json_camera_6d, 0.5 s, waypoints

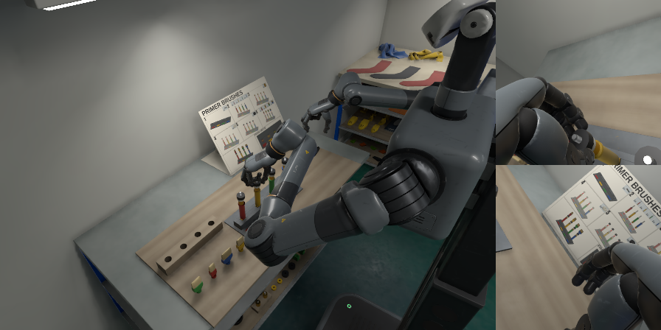R 278 -146 1278, 5 77 63, -96 -13 24, 55, tips 16 10 124, 27 82 124, 6 82 124, -13 40 67. L 32 54 1075, 6 77 63, 100 -8 -1, 21, tips 17 -29 123, 25 -67 124, 6 -66 124, -13 -40 64. Camera 875, -6 -78 -63
{"right": {"position": [0.278, -0.146, 1.278], "rotation": [-0.265, 0.620, -0.739, -0.963, -0.127, 0.238], "gripper": 0.055, "thumb": [0.016, 0.010, 0.124], "index": [0.027, 0.082, 0.124], "middle": [0.006, 0.082, 0.124], "ring": [-0.013, 0.040, 0.067]}, "left": {"position": [0.032, 0.054, 1.075], "rotation": [-0.044, -0.629, 0.776, 0.997, -0.076, -0.006], "gripper": 0.021, "thumb": [0.017, -0.029, 0.123], "index": [0.025, -0.067, 0.124], "middle": [0.006, -0.066, 0.124], "ring": [-0.013, -0.040, 0.064]}}

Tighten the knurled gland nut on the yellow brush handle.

{"right": {"position": [0.277, -0.146, 1.277], "rotation": [-0.263, 0.621, -0.738, -0.963, -0.125, 0.237], "gripper": 0.055, "thumb": [0.017, 0.011, 0.124], "index": [0.026, 0.082, 0.124], "middle": [0.006, 0.083, 0.124], "ring": [-0.013, 0.040, 0.067]}, "left": {"position": [0.031, 0.055, 1.075], "rotation": [0.660, -0.503, 0.558, 0.749, 0.378, -0.545], "gripper": 0.004, "thumb": [0.018, -0.039, 0.120], "index": [0.025, -0.062, 0.122], "middle": [0.006, -0.062, 0.122], "ring": [-0.013, -0.040, 0.063]}}
